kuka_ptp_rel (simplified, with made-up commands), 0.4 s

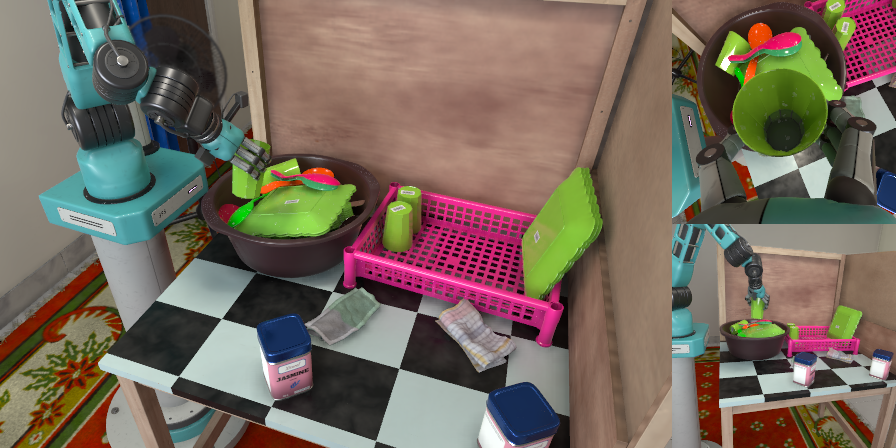R joints 32 20 124 -49 37 15, 395 -6 304, 17 61 -78, 96 -29 -1, 60, tips 0 -40 122, 19 35 123, 0 35 123, -19 32 123. Camera 899 -741 775, -32 75 -58, 92 39 -1

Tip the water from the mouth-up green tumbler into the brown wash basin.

PTP_REL {A1 -9.24, A2 -4.72, A3 7.96, A4 9.56, A5 4.76, A6 -6.06}
GRIP(45.0)
